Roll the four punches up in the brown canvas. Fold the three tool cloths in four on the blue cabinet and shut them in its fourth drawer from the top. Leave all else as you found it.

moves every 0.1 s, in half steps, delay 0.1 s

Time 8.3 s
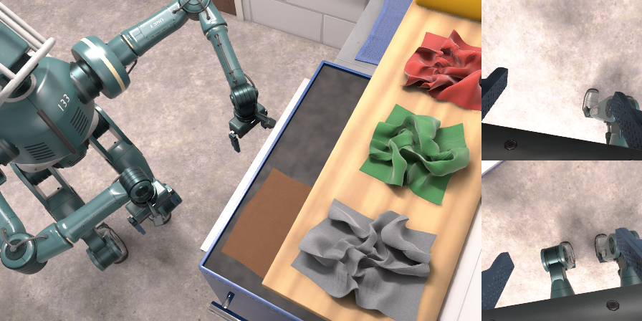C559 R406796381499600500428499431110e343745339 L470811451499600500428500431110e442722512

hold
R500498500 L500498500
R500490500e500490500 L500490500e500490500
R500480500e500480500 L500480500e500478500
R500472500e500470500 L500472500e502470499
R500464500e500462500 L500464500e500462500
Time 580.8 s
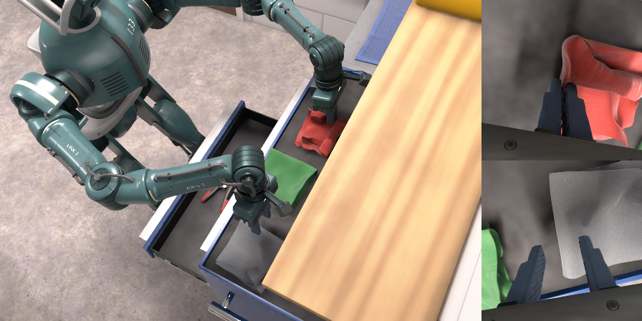C559 R483746353504599486450490414038e406707360 L528750422510599486455492411004e485705494

L485458490503502494500
L482456492503502494500
L480456493502502496500
L477452492502504496500
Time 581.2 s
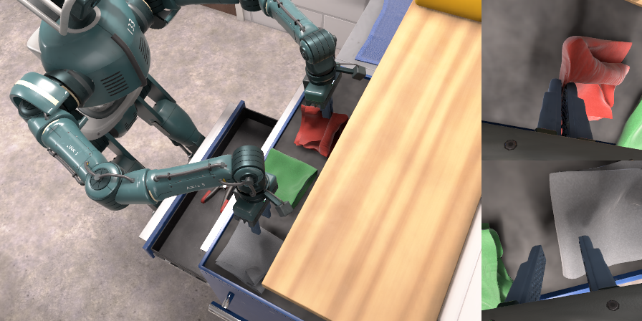C559 R483746353504599486450490414038e406707360 L524741420514598488454495411004e484700493

L474450495502504496500
L471450498502504496500e493466504
L470452501502504496500
L468456505502504496500
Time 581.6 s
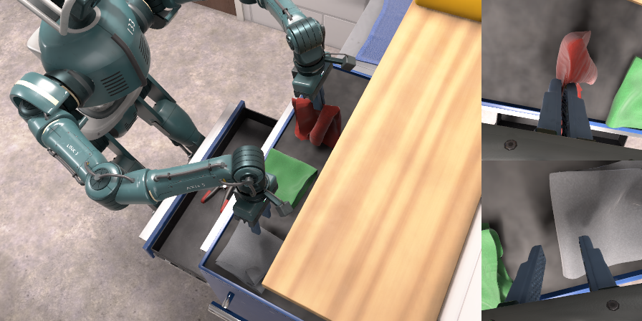C559 R483746353504599486450490414038e406707360 L518729419517598489451499413004e483693493

L466462508
L463464512502502499500
L461468516
L465476516500500500500
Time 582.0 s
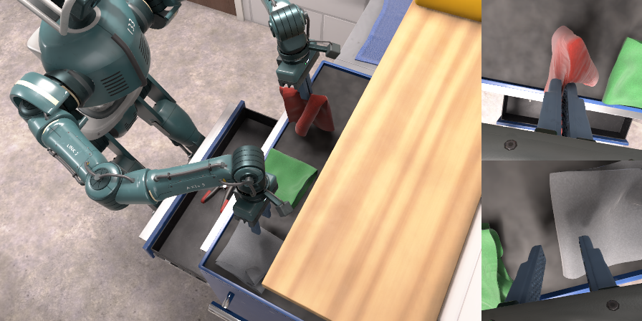C559 R483746353504599486450490414038e406707360 L510721422518598490450500414004e482689497

L473486513
L486494508
hold
hold
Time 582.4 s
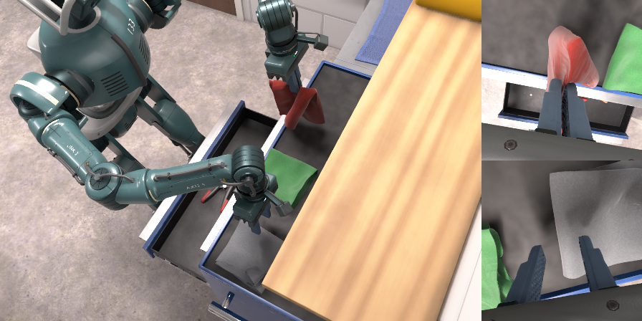C559 R483746353504599486450490414038e406707360 L506719424518598490450500414004e483689500

hold
hold
hold
hold
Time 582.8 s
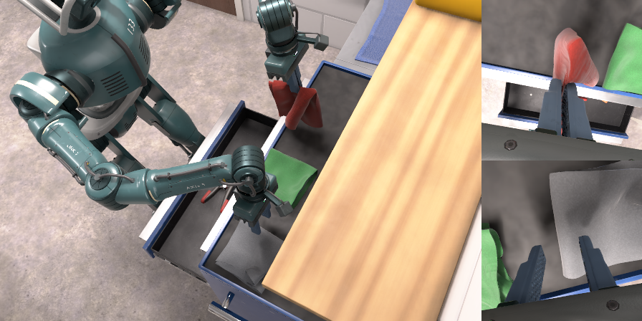C559 R483746353504599486450490414038e406707360 L506719424518598490450500414004e483689499

hold
hold
hold
hold
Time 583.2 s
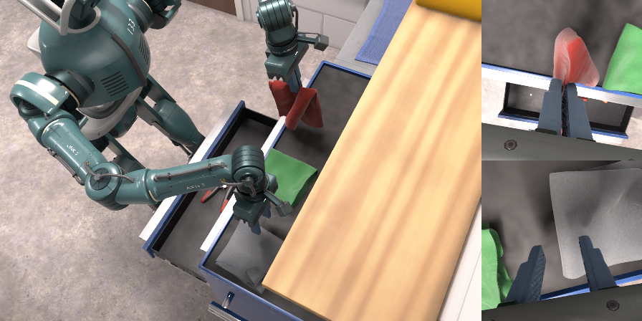C559 R483746353504599486450490414038e406707360 L506719424518598490450500414004e483689499

hold
hold
hold
hold
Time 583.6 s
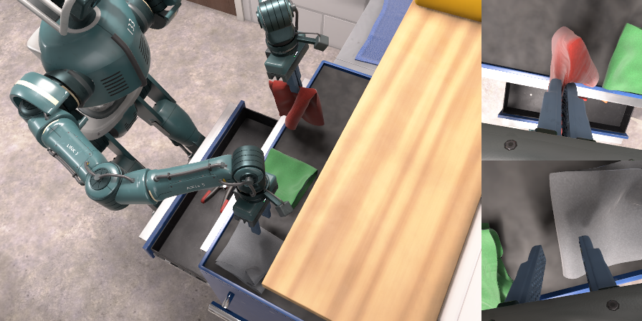C559 R483746353504599486450490414038e406707360 L506719424518598490450500414004e483689499

hold
L486500508
L470498515
L454496524
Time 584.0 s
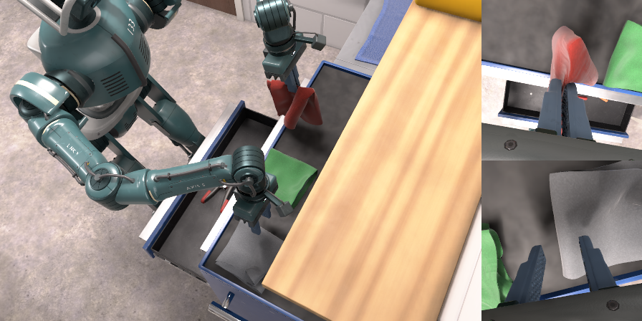C559 R483746353504599486450490414038e406707360 L503719425518598490450500414004e483689502

L444498530e503492537
L442498531501500502500
L443498529
L444500528502500503500
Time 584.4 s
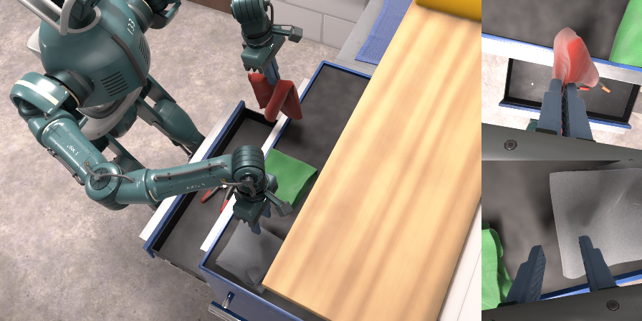C559 R483746353504599486450490414038e406707360 L491719432518598490450500414004e484688509

L446502527
L447510524502500503500
L446522522
L445536521502500503500
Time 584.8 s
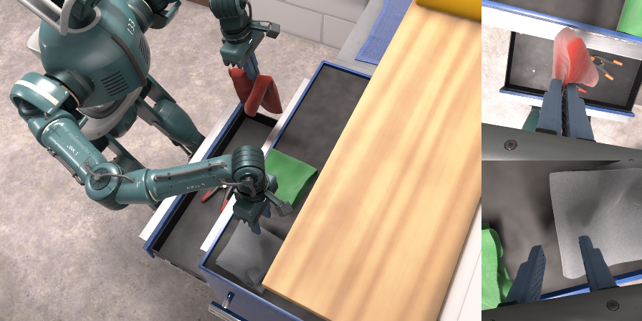C559 R483746353504599486450490414038e406707360 L478721438516598491450500413004e484688513

L447548520501500506500e504510514
L453556516e504514511
L462558510502500503500
L471558503
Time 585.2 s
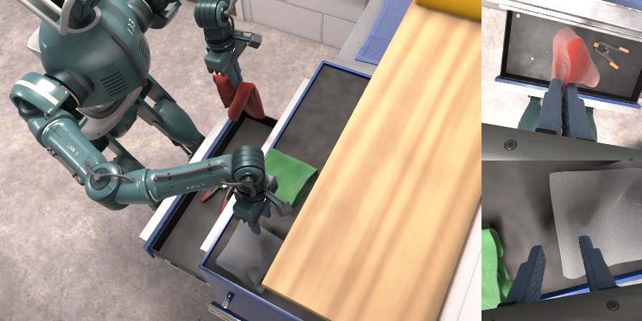C559 R483746353504599486450490414038e406707360 L468733441513599492450500413004e486692515

L482556497
L487556494
L492558493
L492560491
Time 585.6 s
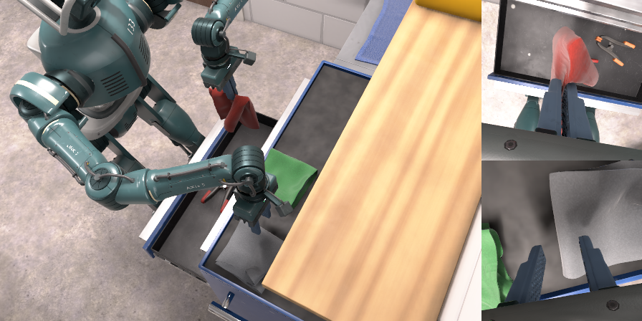C559 R483746353504599486450490414038e406707360 L465746440513599492450500413004e487698513

L492562491499500498500
L491564492
L492566491
L494568490499502498500
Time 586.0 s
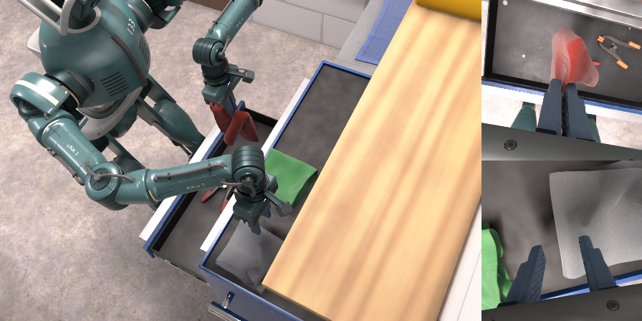C559 R483746353504599486450490414038e406707360 L463760438513599492450500413004e488705510

L493568488e501524486
L491566489499500498500e501524486
L494564490
L494564490499500498500
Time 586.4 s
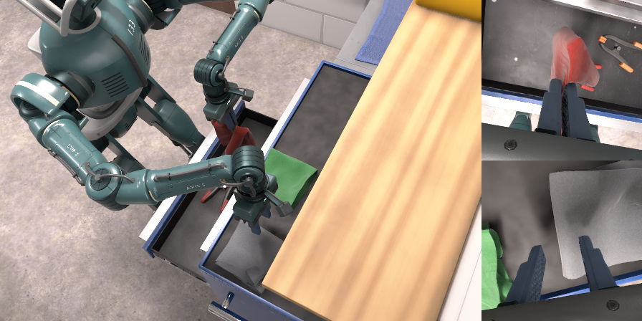C559 R483746353504599486450490414038e406707360 L461775436514599492450500414004e488712506

L493564488
L495564487498500497500
L496564486497500495500
L499562482497500495500
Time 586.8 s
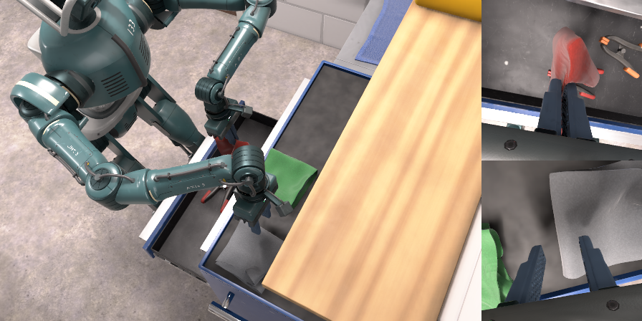C559 R483746353504599486450490414038e406707360 L460789433517598490450500414004e487720502

L499564482497500495500
L502564483497500495500e491530480
L503562482495500496500
L503560482495500496500
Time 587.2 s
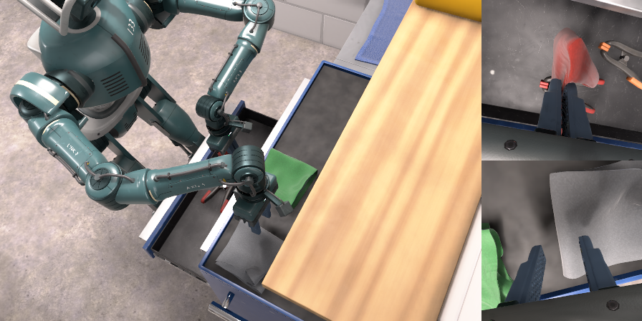C559 R483746353504599486450490414038e406707360 L460805428521597488450500413004e485728498

L505560481497500495500
L513556479496500493500
L518552476496502493500
L518542480496500493500e490518483
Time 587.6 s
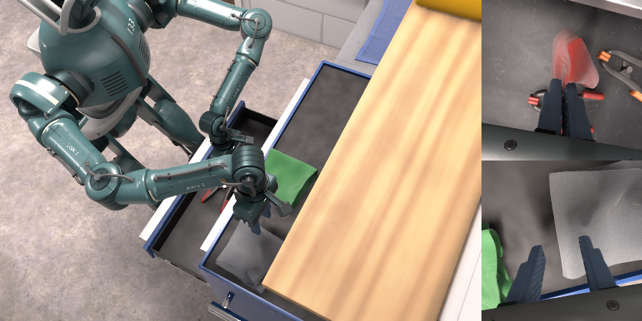C559 R483746353504599486450490414038e406707360 L462816424524596486450500414004e482736494

L514530485497500495500
L510512489
L503502498
hold
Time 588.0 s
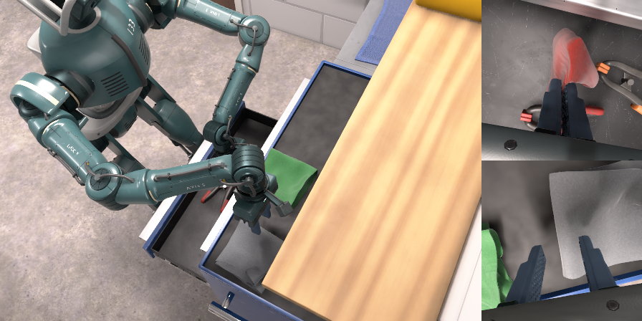C559 R483746353504599486450490414038e406707360 L464820422527595484450500414004e481737492

hold
L500500500
hold
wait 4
L503508498
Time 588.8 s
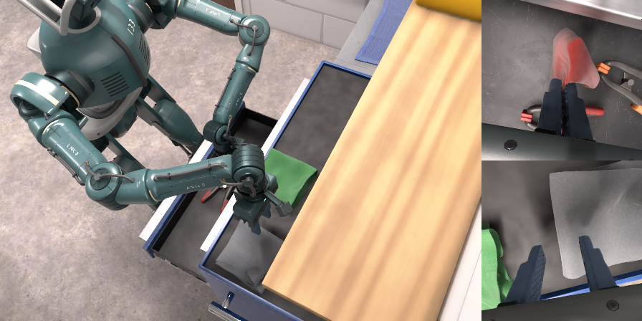C559 R483746353504599486450490414038e406707360 L464820422527595484450500414004e481737492

L508516498498500501500
L512524500497500502500
L515528503495500503500
L515528505493502504500
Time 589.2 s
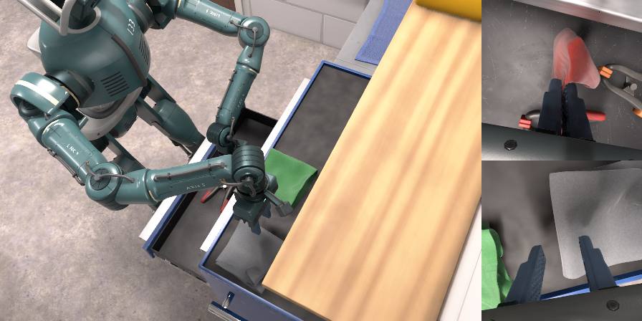C559 R483746353504599486450490414038e406707360 L467825422525595482450497413004e480740493

L514526508493502504500
L515524514492500507500
L516522519492500507500
L517522520491500505500
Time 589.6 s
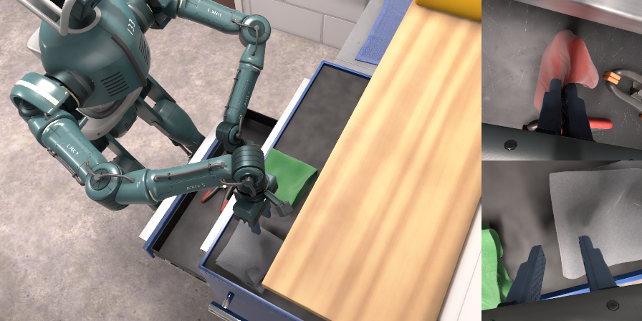C559 R483746353504599486450490414038e406707360 L470831424521595477450490414004e481743500

L516522523491500505500e506502534
L516522523491500508500
L516522519491500508500
L514522520492500507500
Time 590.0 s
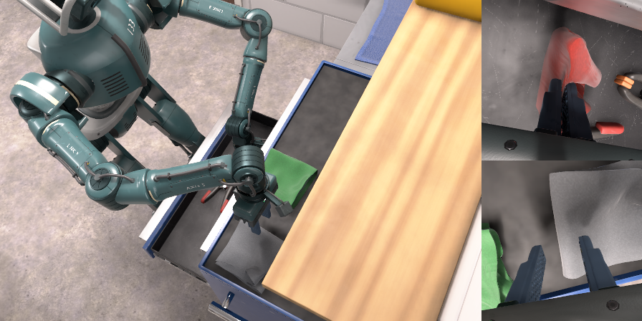C559 R483746353504599486450490414038e406707360 L474836430516594470451481415004e482744507

L514522520492502507500
L514522520491500505500
L515524521491500505500
L514524520492500507500
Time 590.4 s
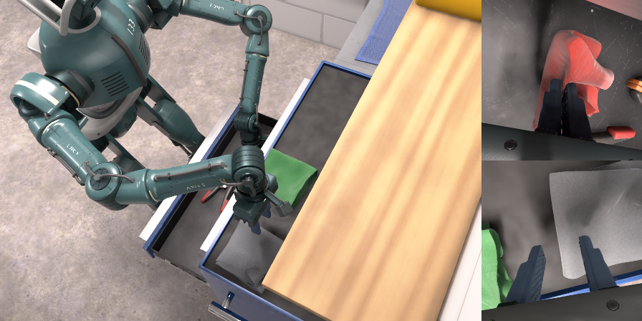C559 R483746353504599486450490414038e406707360 L477841434512593464451474417004e481746514

L514522520492500507500
L512522521490500506500
L512524521490500506500
L514524520490500506500
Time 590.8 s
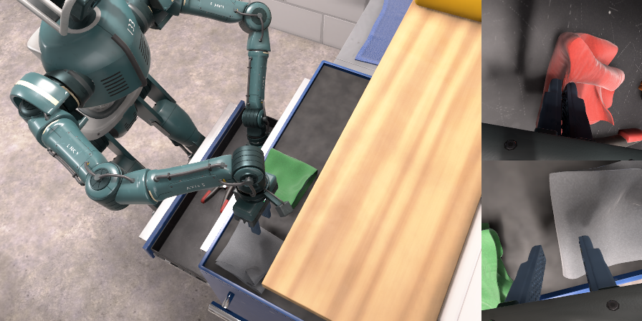C559 R483746353504599486450490414038e406707360 L480846438508590458453466419004e480748519

L513522518491500505500
L509516516491500505500
L507512512495500503500
hold
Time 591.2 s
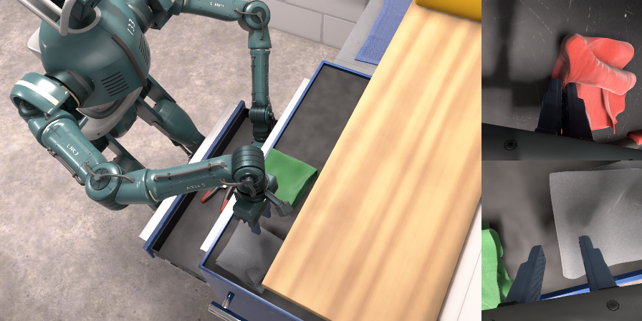C559 R483746353504599486450490414038e406707360 L482850442504588453454460421004e480749522

L500502500498500501500
hold
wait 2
L500502500
L499504503501502502500e505490488
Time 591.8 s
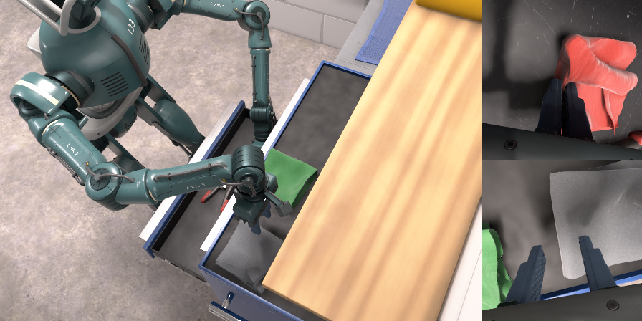C559 R483746353504599486450490414038e406707360 L482850442504588452454459421004e480749522

L500508504500502504500
L505508504499502505500
L504510507499502505500
L503506505
